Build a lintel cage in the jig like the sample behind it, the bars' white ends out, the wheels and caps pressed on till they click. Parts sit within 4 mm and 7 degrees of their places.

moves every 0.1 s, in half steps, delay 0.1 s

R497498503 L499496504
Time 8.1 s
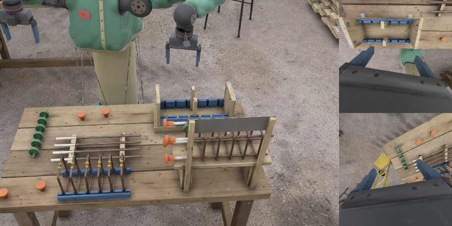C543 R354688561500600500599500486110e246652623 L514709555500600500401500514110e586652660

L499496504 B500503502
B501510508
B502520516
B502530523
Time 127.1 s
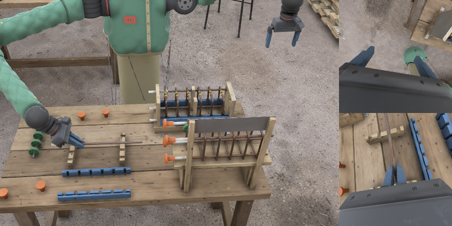C543 R414768496566575505507500400009e298702590 L623707590500600500401500487110e647667714

R508456590e469484537
R506458590e469484539
R506462590e473490537
R510460582e479492530
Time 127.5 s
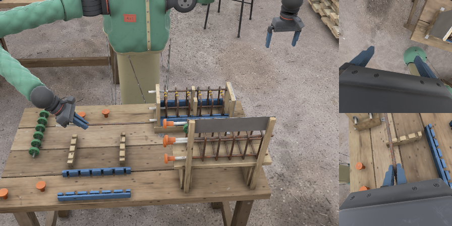C543 R416759515566575505507500400009e290697600 L623707590500600500401500487110e647666714

R515464568e488494518
R521472552e496494506
R527480535e504494494
R524486522
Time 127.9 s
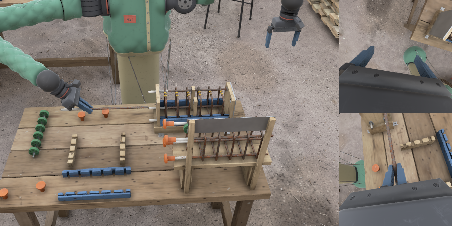C543 R419752530566575505508500400009e285695606 L623707590500600500401500487110e647666714

R518492512
R510494506
R504494504
hold
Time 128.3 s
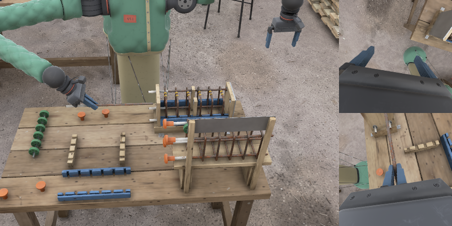C543 R424751533566575505508500400009e286694605 L623708590500600500401500487110e647666714

hold
R498496502500500498500
hold
hold
R506498502500500498500
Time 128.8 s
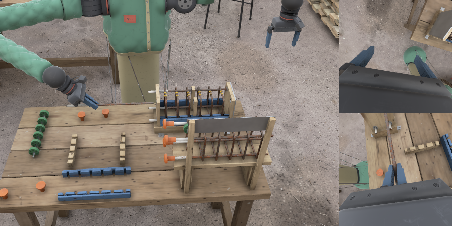C543 R424750533567574505508500400009e287694605 L623707590500600500401500487110e647666714

R514500502
R520498504
R528498503
R540496505500500498500
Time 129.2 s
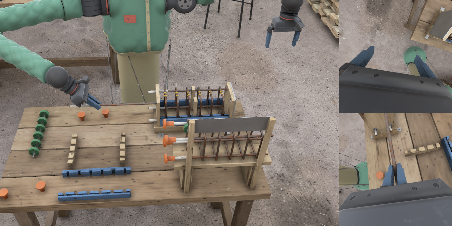C543 R428751533567574505508500400009e288694603 L623707590500600500401500487110e647666714

R556496507e533492457
R570496507e545486447
R580496508e553488441
R586496508e561488437
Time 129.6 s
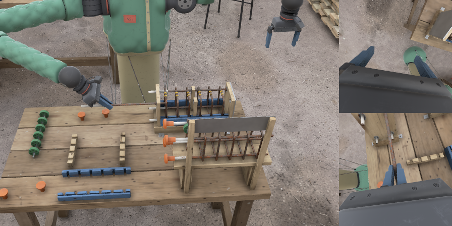C543 R442751534567574505508500400009e295692595 L623707590500600500401500487110e647666714

R586494508
R584494510
R578496508
R572494509
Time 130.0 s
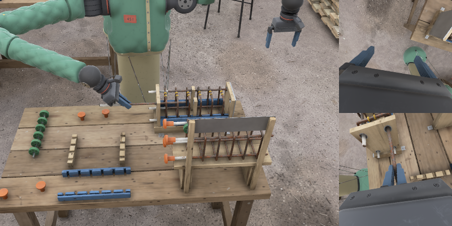C543 R461751536567574505508500400009e308688582 L623708590500600500401500487110e647666714

R570494509e563488453
R568496509e565488455
R564496507e563490459
R548496505e547498469
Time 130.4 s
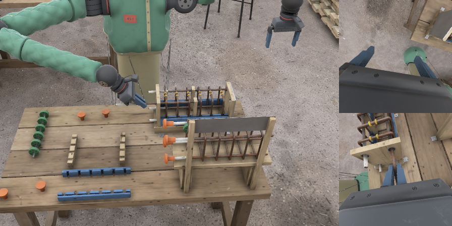C543 R477751537567574505508500400009e321685572 L623707590500600500401500487110e647666714

R530494503
R514494504
R504496502500500498510
R500496502
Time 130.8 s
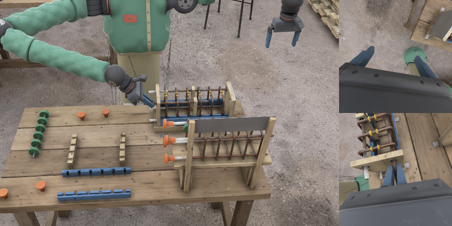C543 R484751537567574505508500400009e327683568 L623707590500600500401500487110e647666714

hold
hold
R496498502
R480498500
